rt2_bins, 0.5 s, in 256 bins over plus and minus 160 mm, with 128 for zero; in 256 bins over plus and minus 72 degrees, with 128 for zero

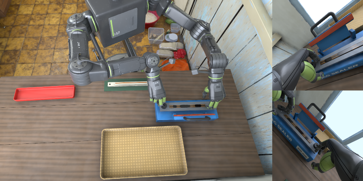R 521 -23 91, 10 -1 -100, 98 -18 10, 35, tips 15 19 124, 24 70 125, 6 69 124, -10 40 66, -21 39 60. L 653 188 92, 9 -3 -100, -95 31 -9, 39, tips 15 -19 124, 24 -74 125, 7 -72 125, -10 -40 66, -21 -39 59. Base. Camera 724 -275 869, -35 20 -92, 48 88 1

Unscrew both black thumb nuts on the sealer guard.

0 154 126 128 128 128 128 142 128 128 128 129 133 128 128 131 129 128 128 128 128 128 128 145 140 128 130 133 128 146 128 128 128 128 128 128 127 131 127 128 128 128 128 128 128 128 128 128
